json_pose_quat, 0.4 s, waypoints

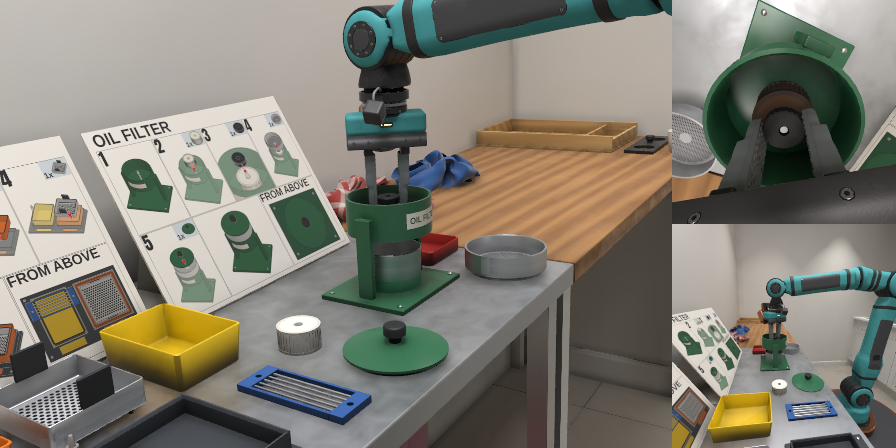R 541 -46 143, 0 0 -100, 81 59 0, 32. Camera -23 837 401, 58 -77 -27, -81 -58 -6
{"arm": {"position": [0.541, -0.046, 0.143], "rotation": [0.002, 0.452, 0.892, 0.001], "gripper": 0.032}}

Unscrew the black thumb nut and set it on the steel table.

{"arm": {"position": [0.541, -0.046, 0.144], "rotation": [-0.001, -0.050, 0.999, -0.002], "gripper": 0.000}}
